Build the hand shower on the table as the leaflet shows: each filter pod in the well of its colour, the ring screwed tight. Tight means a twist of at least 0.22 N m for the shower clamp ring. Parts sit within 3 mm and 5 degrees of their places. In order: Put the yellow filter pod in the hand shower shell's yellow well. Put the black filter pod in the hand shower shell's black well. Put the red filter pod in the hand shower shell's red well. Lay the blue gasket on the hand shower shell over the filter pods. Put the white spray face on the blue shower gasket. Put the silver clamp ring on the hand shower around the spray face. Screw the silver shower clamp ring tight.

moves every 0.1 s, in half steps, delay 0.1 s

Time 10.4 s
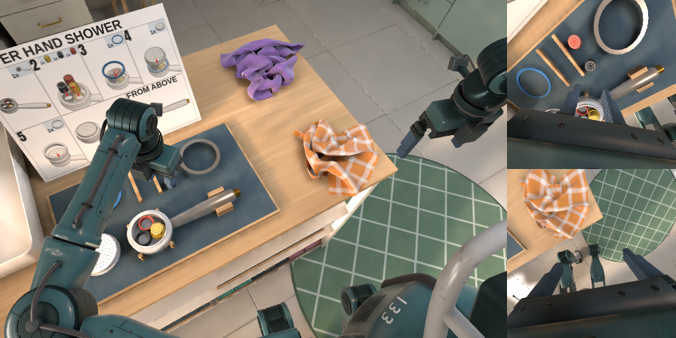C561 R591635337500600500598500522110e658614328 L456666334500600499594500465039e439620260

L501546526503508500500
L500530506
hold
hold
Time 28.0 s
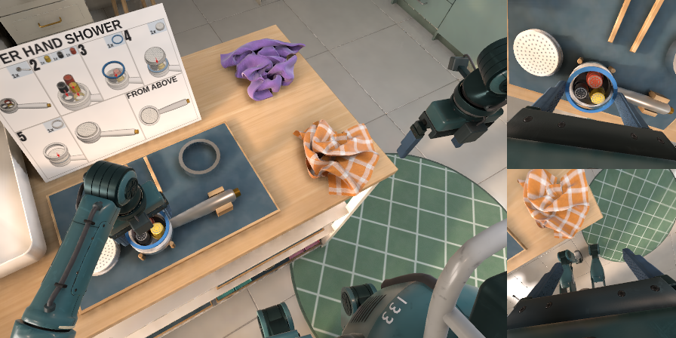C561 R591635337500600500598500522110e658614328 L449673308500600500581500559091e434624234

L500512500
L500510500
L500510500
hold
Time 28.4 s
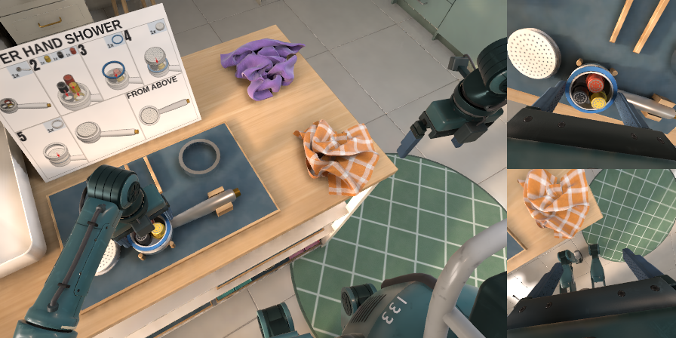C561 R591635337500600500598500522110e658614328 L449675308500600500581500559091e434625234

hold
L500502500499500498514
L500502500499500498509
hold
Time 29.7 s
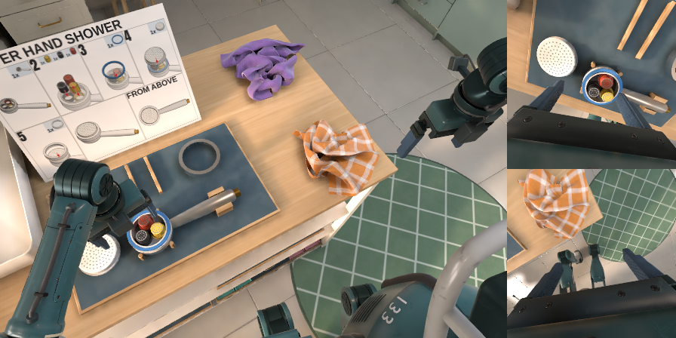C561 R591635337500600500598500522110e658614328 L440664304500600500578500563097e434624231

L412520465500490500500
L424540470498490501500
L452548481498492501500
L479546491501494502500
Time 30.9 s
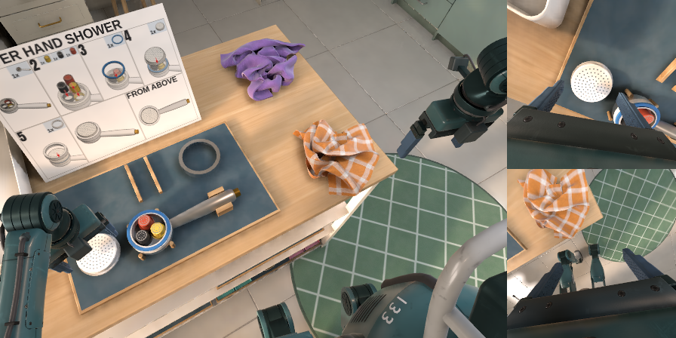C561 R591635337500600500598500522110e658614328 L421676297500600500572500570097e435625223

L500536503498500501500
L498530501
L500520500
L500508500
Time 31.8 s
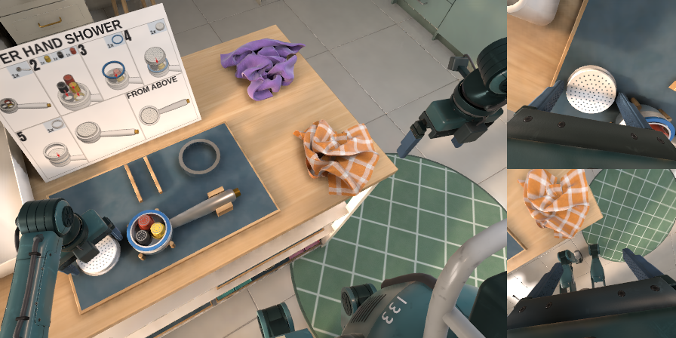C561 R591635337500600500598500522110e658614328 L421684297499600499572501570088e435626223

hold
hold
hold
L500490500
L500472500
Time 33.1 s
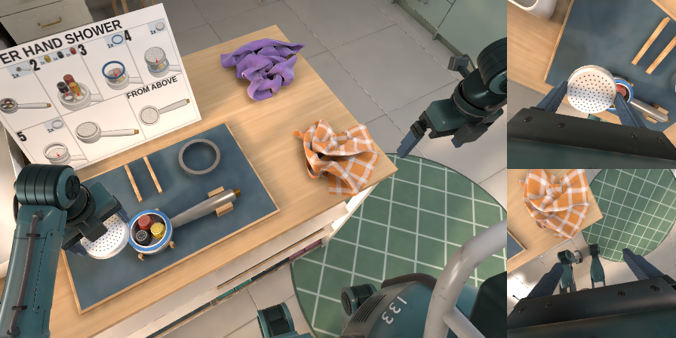C561 R591635337500600500598500522110e658614328 L437661303499600499571502570084e434624231

L569526525
L540534516
L517530507
hold
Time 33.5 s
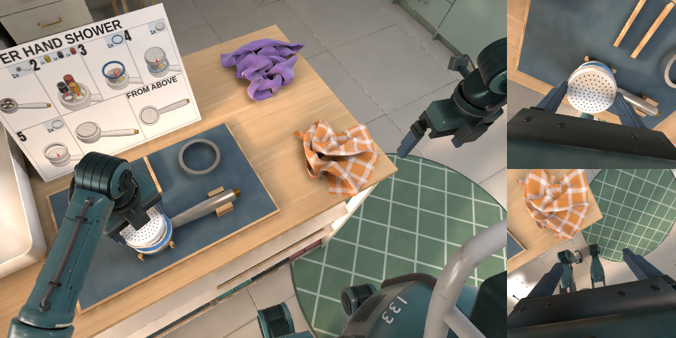C561 R591635337500600500598500522110e658614328 L449667307499600499571501570084e434625235

L500502500
hold
hold
hold
L500512500
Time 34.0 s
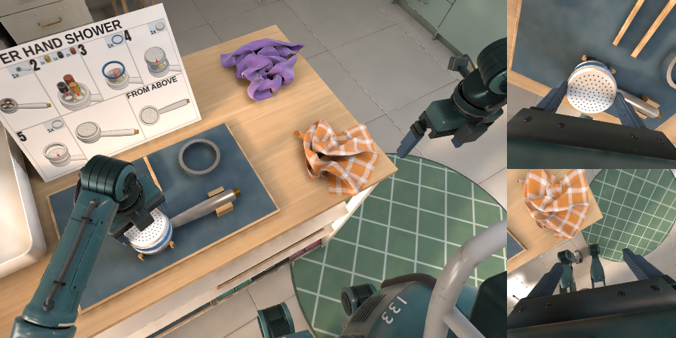C561 R591635337500600500598500522110e658614328 L449668307499600499571501570084e434625235

L498524501
L498522501
L500514500502500499500
L500508500
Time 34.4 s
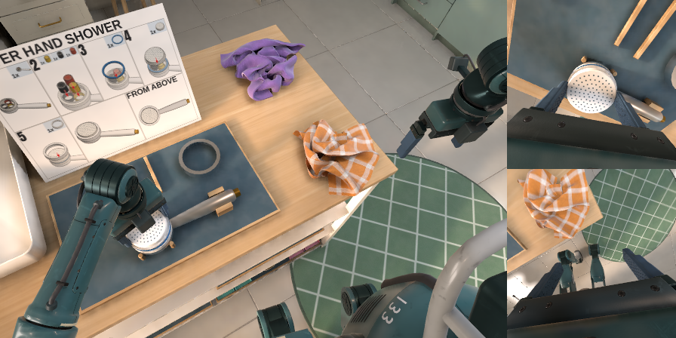C561 R591635337500600500598500522110e658614328 L449672308499600499572501570084e434626235

L500506500
hold
hold
L500502500500500500514
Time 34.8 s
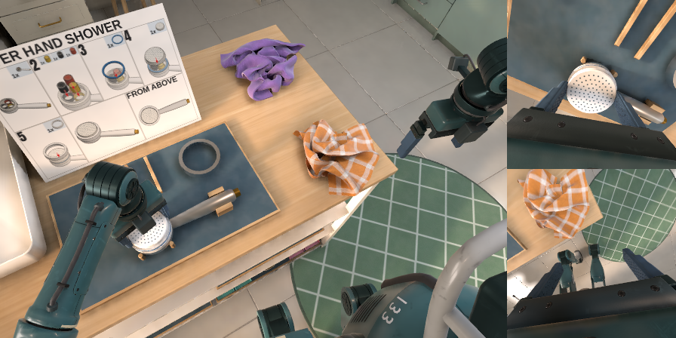C561 R591635337500600500598500522110e658614328 L449673308500600500572500570084e434626234

L500502500500500500512
hold
hold
hold
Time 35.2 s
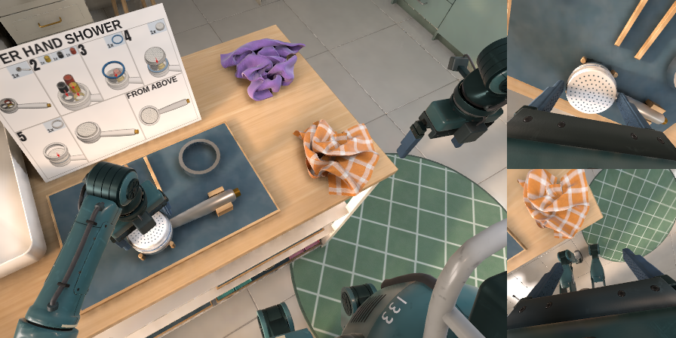C561 R591635337500600500598500522110e658614328 L449673308500600500572500570096e434626235

hold
L500478500500498500514
Re500502500 L504458507500496500500e500486513
L519454537500486500500
L533462569500474500500
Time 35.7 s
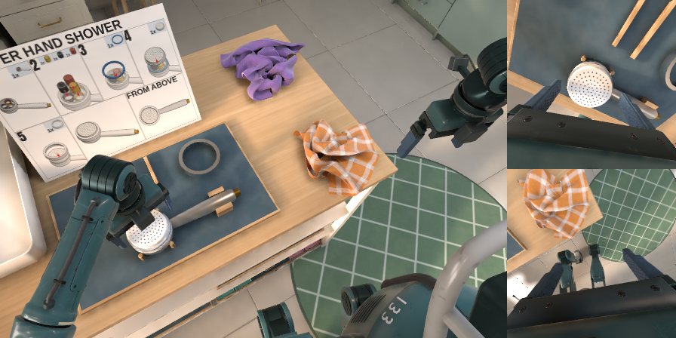C561 R591635337500600500598500522110e658614328 L450667309500600500569500572110e434625236

L540480587499468498500
L543494592500466500500
L546500593500466500500
L547500594503468500500
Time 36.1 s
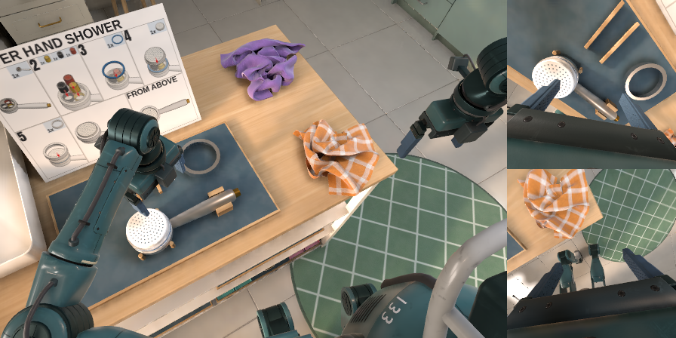C561 R591635337500600500598500522110e658614328 L460663331500600499547501588110e439622260

L545500596503468500500
L543504592500468500500
L540522587500468500500
L534542576503468500500e545504564
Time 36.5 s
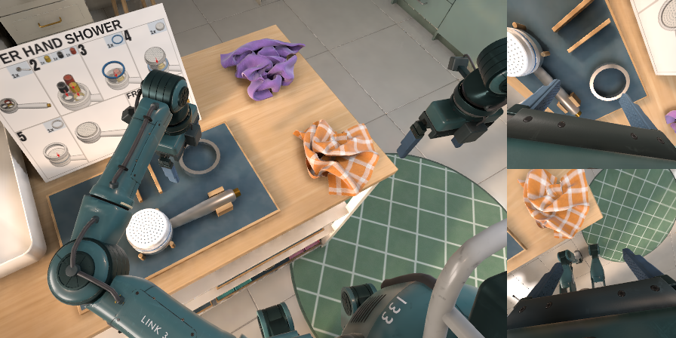C561 R591635337500600500598500522110e658614328 L470665351500600499524501597110e449622280

L521550548503474500500
L507546520503482500500
L500530503
L500512500
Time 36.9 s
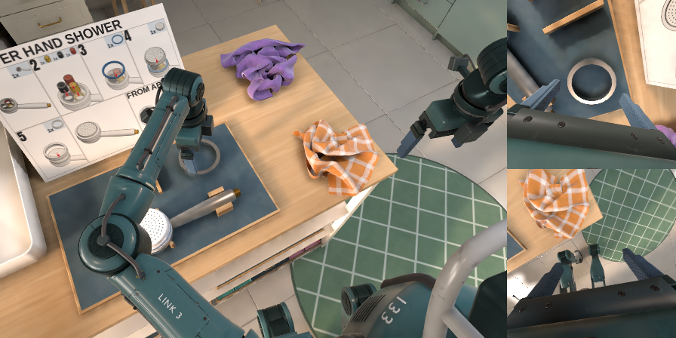C561 R591635337500600500598500522110e658614328 L472674357500600500510500599110e452624285

L500500500500500500500
hold
L500502500
L500514500
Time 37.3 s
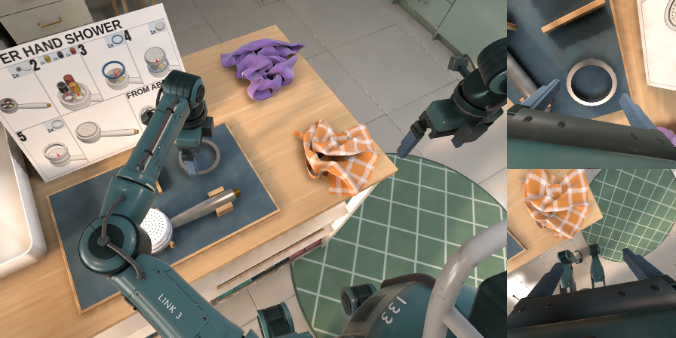C561 R591635337500600500598500522110e658614328 L472675357500600500510500599110e452624285

L501528502498500501500
L501538502
L500540500
L499532498501500502500
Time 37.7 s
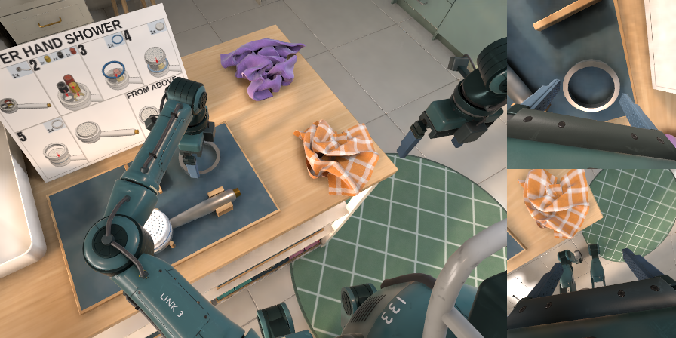C561 R591635337500600500598500522110e658614328 L473682357500600499510501599110e453628285

L500522500
hold
hold
L500500500
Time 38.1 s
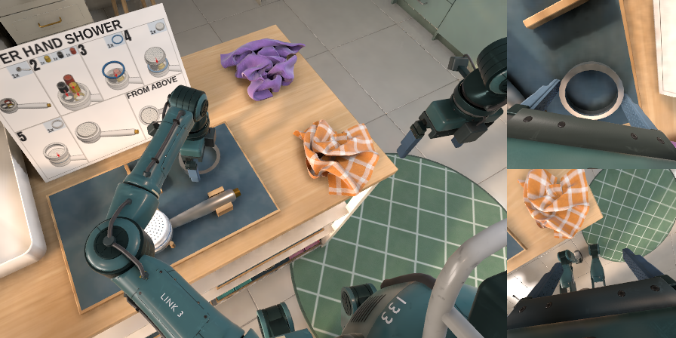C561 R591635337500600500598500522110e658614328 L473685357499600500510500599110e453629285

hold
L500500500500500500486
hold
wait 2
L500496500
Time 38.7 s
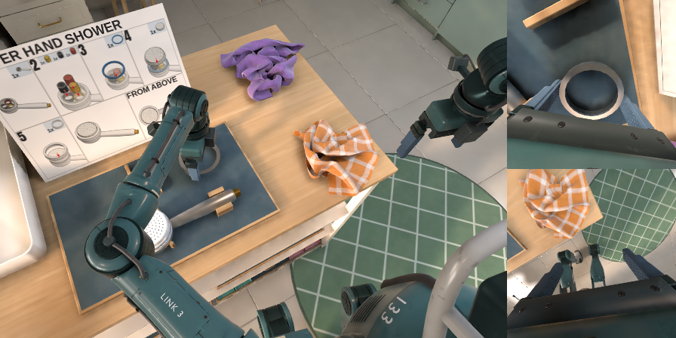C561 R591635337500600500598500522110e658614328 L473685357499600500510500599103e453629285

L500478500
L500456500500498500504
L500428497500488500500
L496410490499478498500
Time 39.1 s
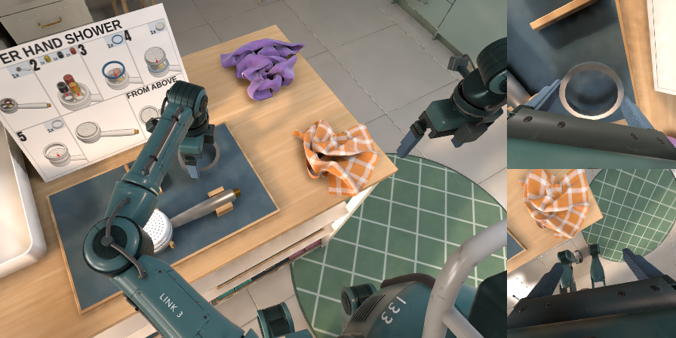C561 R591635337500600500598500522110e658614328 L473678357499600500508500600103e453625285

L487414469499474498500e485458479
L474432446500472500500e468468457
L463460424500472500500e455488436
L457486410498472501500e451500418
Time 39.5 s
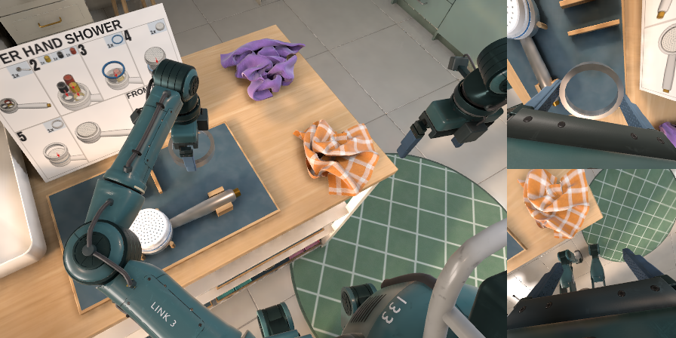C561 R591635337500600500598500522110e658614328 L470662351499600500491500600103e449620280

L454500407499472498500
L456500406499472498500
L456502406497472500500
L457504408498472501500
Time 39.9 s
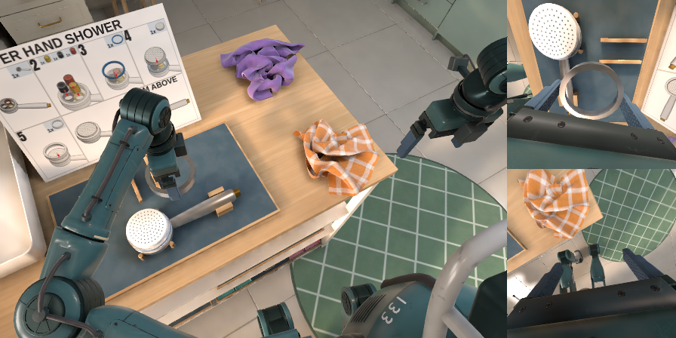C561 R591635337500600500598500522110e658614328 L460660331500600500470500595103e439621261

L457510410500472500500
L459518416499472498500
L472530443499478498500
L485538471500484500500
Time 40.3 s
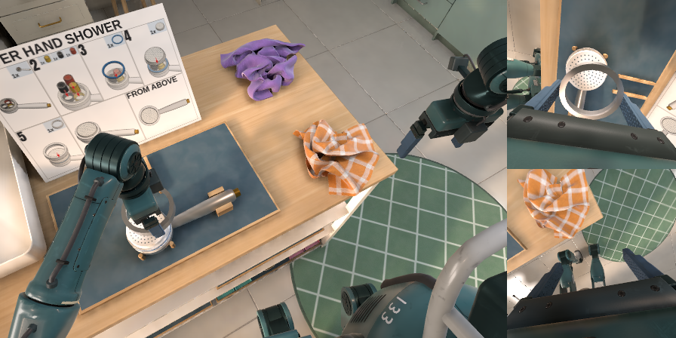C561 R591635337500600500598500522110e658614328 L451662311499600500450500587103e434623240

L495526488
hold
hold
hold
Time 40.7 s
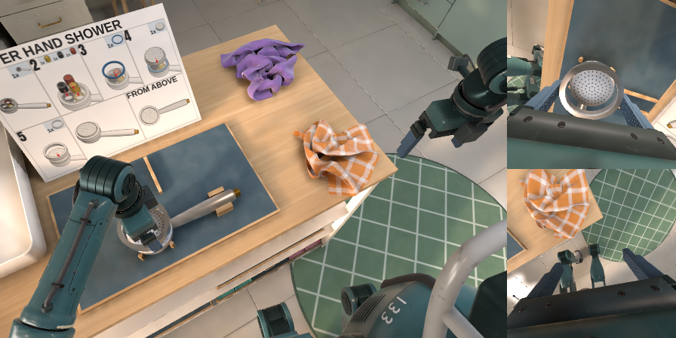C561 R591635337500600500598500522110e658614328 L449667307499600500444500583103e434625235

L498514501
L500528503
L500528503
L500522500
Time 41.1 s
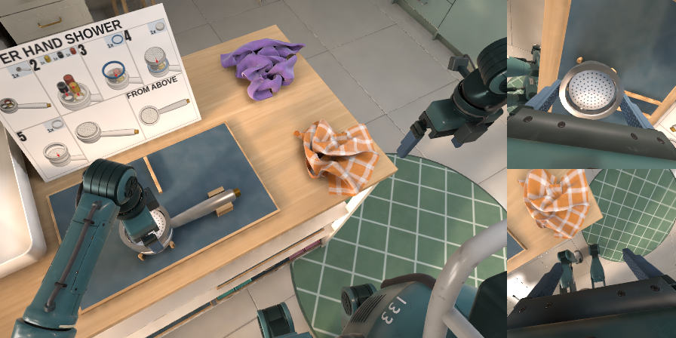C561 R591635337500600500598500522110e658614328 L449672308499600500444500583103e434625235

L500518500
L500516500
L500510500
hold
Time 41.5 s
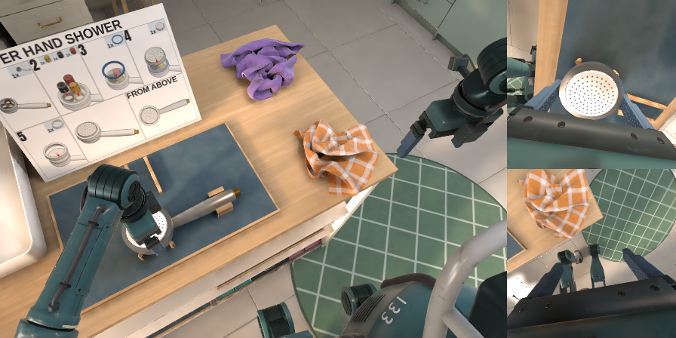C561 R591635337500600500598500522110e658614328 L449675307500600500444500583103e434626234

hold
L500502500500544500500
L500502500500590500500
L500502500500606500500
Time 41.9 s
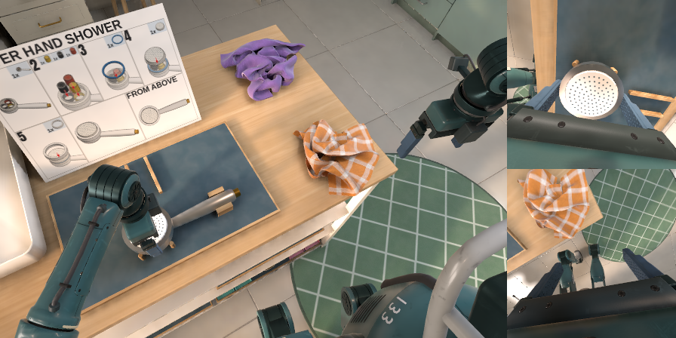C561 R591635337500600500598500522110e658614328 L449675307500600500474500597103e434626234

L500502500500606500500
L500502500500606500500e500496500
L500502500500608500500
L500502500500608500500
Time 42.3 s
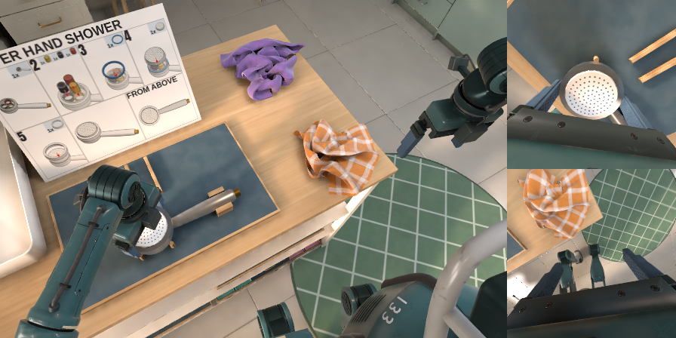C561 R591635337500600500598500522110e658614328 L449675307500600500552500585103e434625234

L500502500500606500500
L500502500500606500500
L500502500500608500500
L500502500500608500500
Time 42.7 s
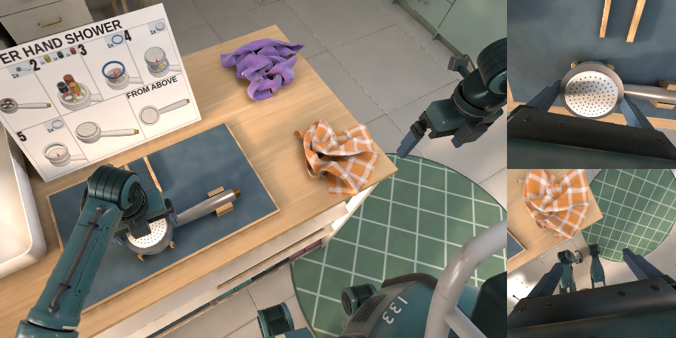C561 R591635337500600500598500522110e658614328 L449675307500600500598500521103e434626234

L500502500500606500500
Re502500499 L501502502500606500500e500494503
L501502502500608500500
L501502502500608500500
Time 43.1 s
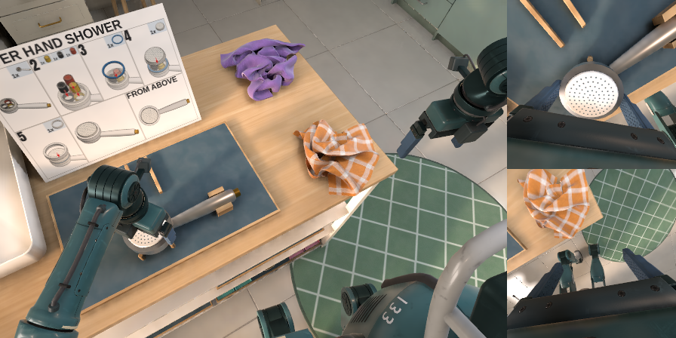C561 R591635337500600500598500522110e658614328 L449675307500600500588500452103e434626234

L500502500500606500500
L500502500500606500500
L500502500500608500500
L501502502500608500500
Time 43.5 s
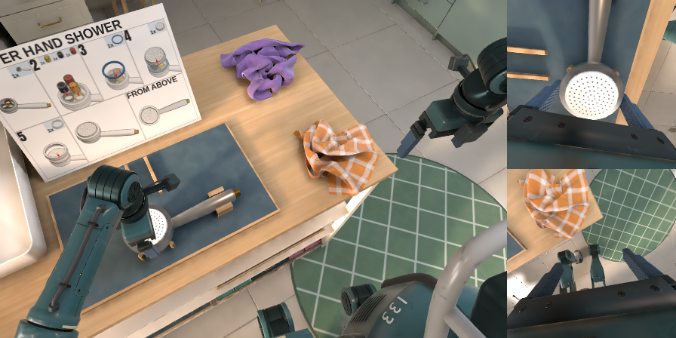C561 R591635337500600500598500522110e658614328 L449675307500600500515500401103e434626234

L501502502500606500500
L500502500500606500500
L500502500500608500500
Re502500499 L500502500500608500500e500494500
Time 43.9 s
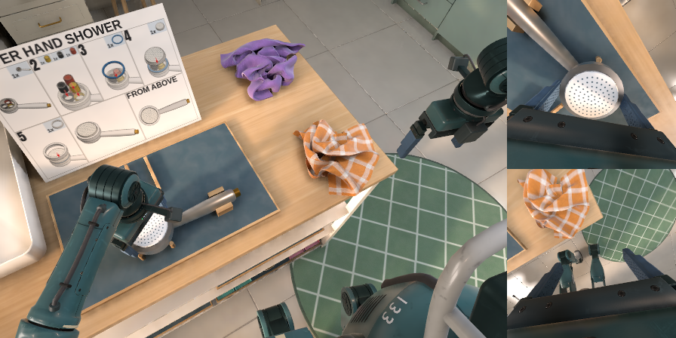C561 R591635337500600500598500522110e658614328 L449675307500600500447500415103e434626234

L500502500500606500500
L500502500500606500500
L500502500500600500500
L500502500500562500500
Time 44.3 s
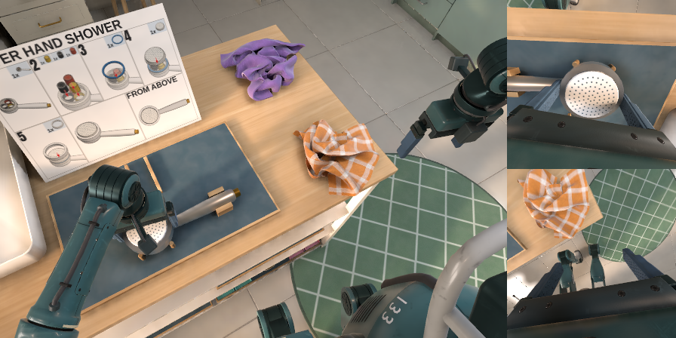C561 R591635337500600500598500522110e658614328 L449675307500600500401500488103e434626234

L500502500500522500500
hold
hold
L500502500500500500514
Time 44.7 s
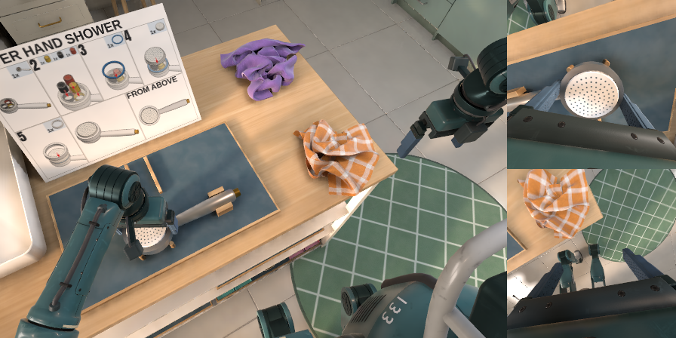C561 R591635337500600500598500522110e658614328 L449676307500600500400500498103e434626234

hold
hold
L500500500500498500500
L500500500500492500500
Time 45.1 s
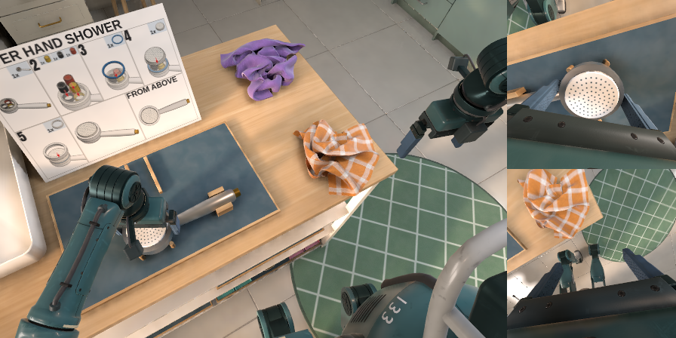C561 R591635337500600500598500522110e658614328 L449676307500600499400500498110e434626234

L500500500500454500500
L500500500500414500500
L500498500500398500500
L500498500500396500500
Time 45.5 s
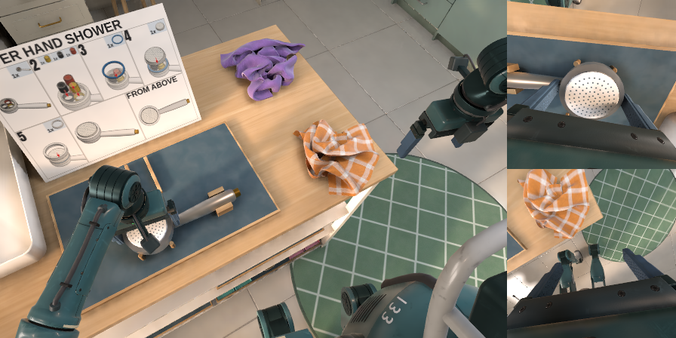C561 R591635337500600500598500522110e658614328 L449676307500600499410500456110e434626234

L500500500500394500500
L500502500500394500500
Re500502500 L500500500498394501500e500494500
L500500500498394501500
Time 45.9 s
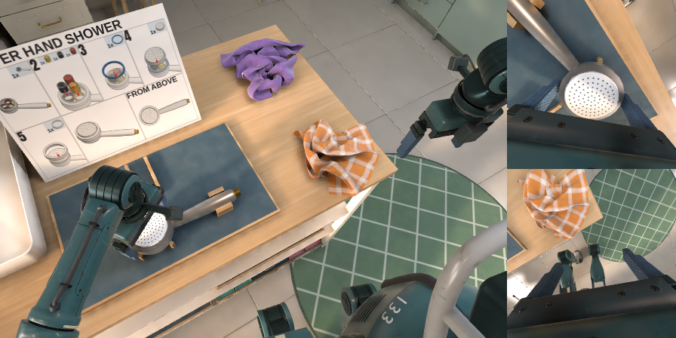C561 R591635337500600500598500522110e658614328 L449676307500600499479499402110e434626234

L500498500500394500500
L500500500500394500500
L500500500500394500500
L500502500500396500500
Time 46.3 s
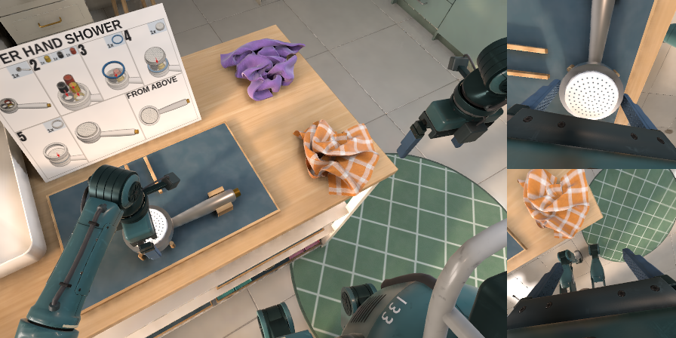C561 R591635337500600500598500522110e658614328 L449676307500600499556499417110e434626234

L500500500500396500500
L500500500500394500500
L500500500500394500500
L500500500500394500500
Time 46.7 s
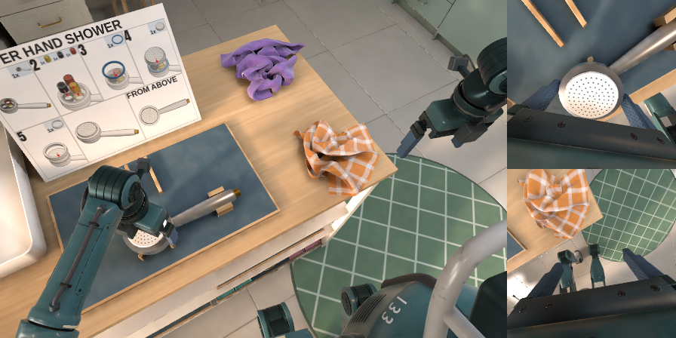C561 R591635337500600500598500522110e658614328 L449676307500600500596500473110e434626234

L500500500500394500500e500494500
L500500500500394500500
L500500500500394500500
L500502500500394500500
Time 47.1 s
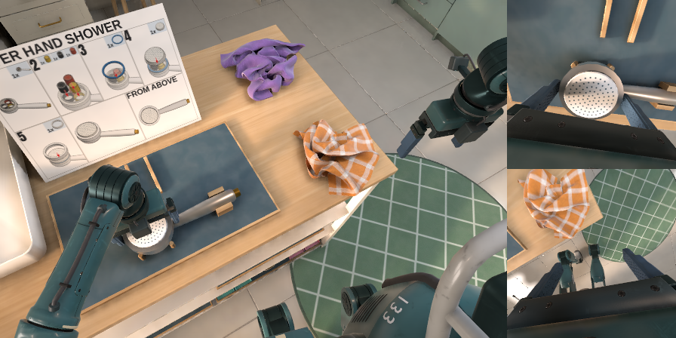C561 R591635337500600500598500522110e659613328 L449676307500600500581500559110e434625234

L500500500500396500500
L500498500500396500500
L500500500500394500500
L500502500500394500500
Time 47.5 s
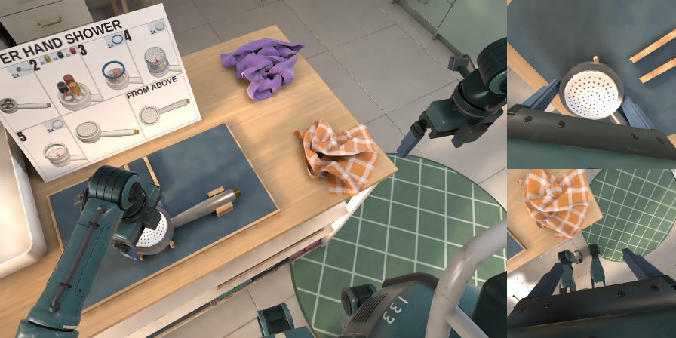C561 R591635337500600500598500522110e659613328 L449676307500600500514500599110e434626234

L500500500500394500500
L500498500500402500500
L500500500500440500500
L500500500500478500500
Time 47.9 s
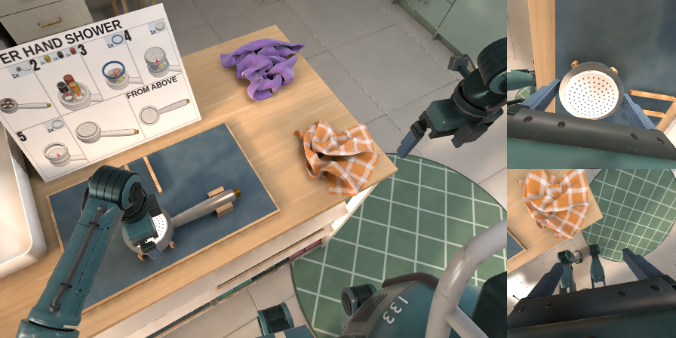C561 R591635337500600500598500522110e659613328 L449676307500600500452500588110e434626234

hold
hold
L500500500500502500483
hold
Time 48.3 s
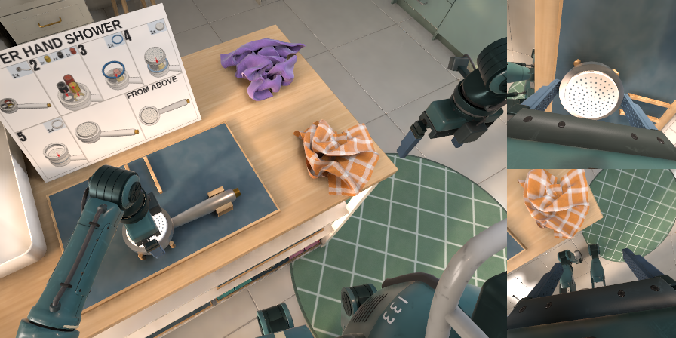C561 R591635337500600500598500522110e659613328 L449676307500600500449500586110e434626234

hold
hold
L500500500500508500500
L500500500500544500500
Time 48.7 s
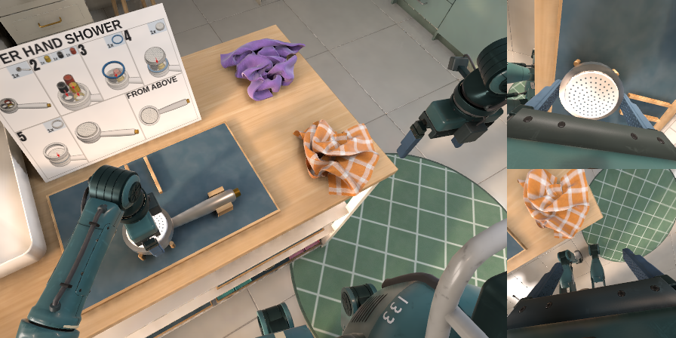C561 R591635337500600500598500522110e659613328 L449676307500600500451500587103e434626234

L500502500500584500500
L500502500500602500500
L500502500500606500500
L502502499500606500500
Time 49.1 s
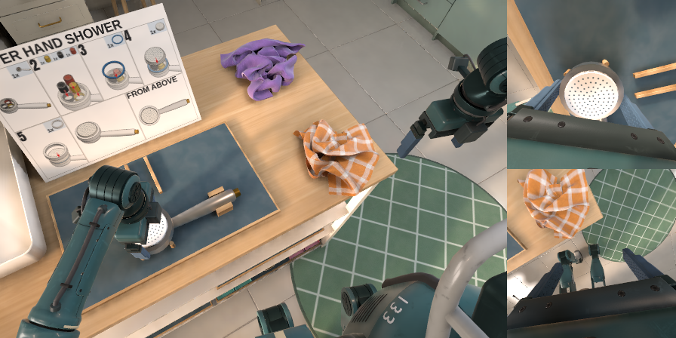C561 R591635337500600500598500522110e659613328 L449676307500600500520500598103e434626234

L502502499499606498500
L500502500499606498500
L500502500500606500500
L500502500500606500500
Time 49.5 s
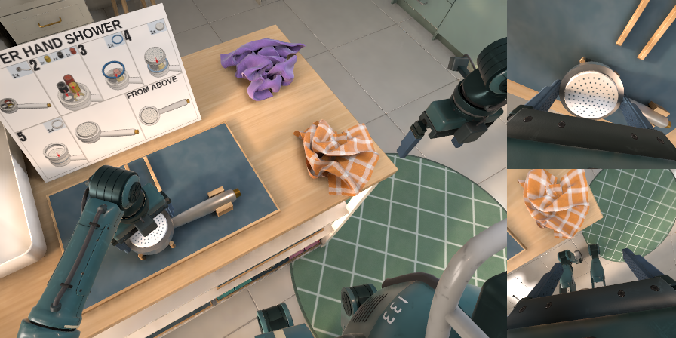C561 R591635337500600500598500522110e659613328 L449676307500600500584500554103e434627234

L500502500499606498500
L502502499499606498500
L502502499500606500500e499494498
L502502499499606498500
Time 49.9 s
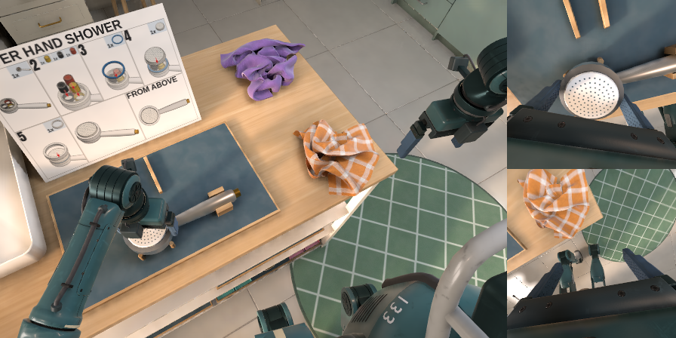C561 R591635337500600500598500522110e659613328 L449676307500600500597500476103e434627234

L500502500499606498500
L500502500499606498500
L500502500499606498500
L500502500499606498500
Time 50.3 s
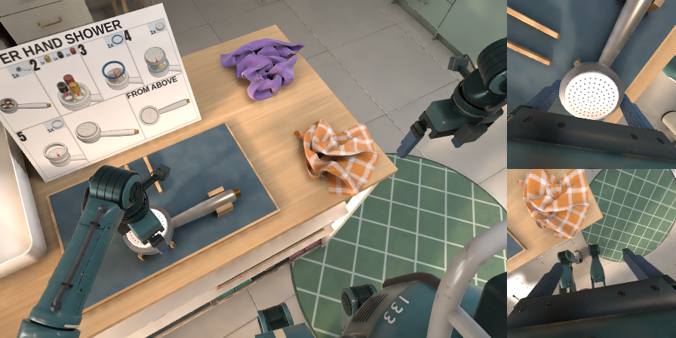C561 R591635337500600500598500522110e659613328 L449676307500600499550499414103e434627234

L500502500499606498500
L500502500500606500500
L502502499500606500500
L500502500499606498500
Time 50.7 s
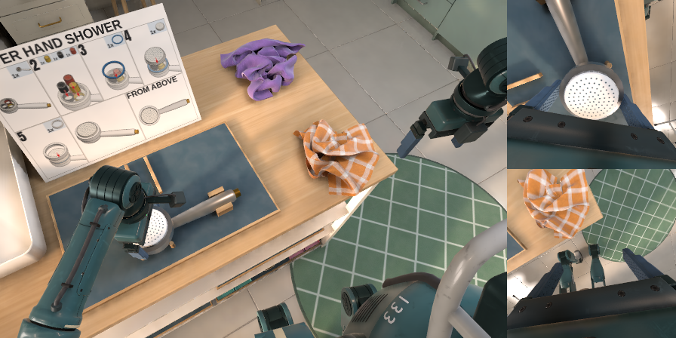C561 R591635337500600500598500522110e659613328 L449676307500600500482500402103e434627234

L500502500497606500500
Re499500498 L500502500500606500500e500494500
L500502500500606500500
L500502500498606501500
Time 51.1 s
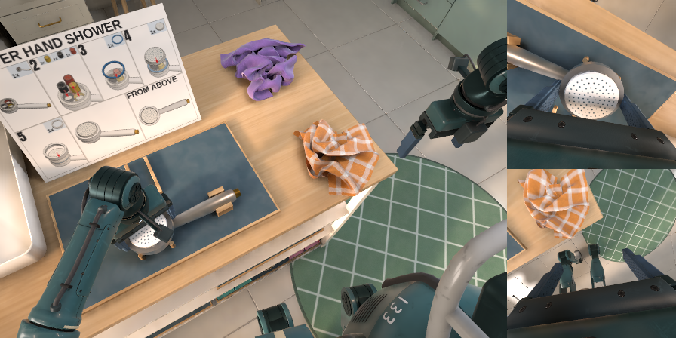C561 R591635337500600500598500522110e659613328 L449676307500600500417500445103e434627234

L500502500500598500500
L500502500500560500500
L500500500500520500500
L500500500500504500500
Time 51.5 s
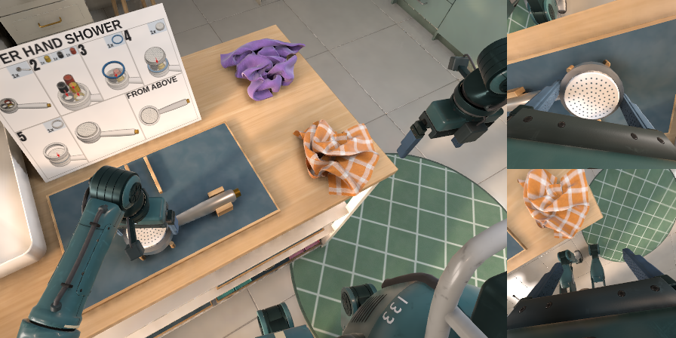C561 R591635337500600500598500522110e659613328 L449676307500600499400500498103e434627234

hold
hold
L500500500500500500514
hold
hold
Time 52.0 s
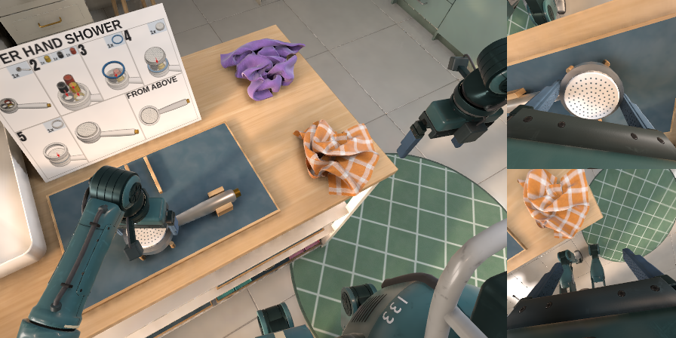C561 R591635337500600500598500522110e659613328 L449676307500600499400500499109e434627234

hold
L500500500500492500500
L500500500500456500500
L500500500500420500500
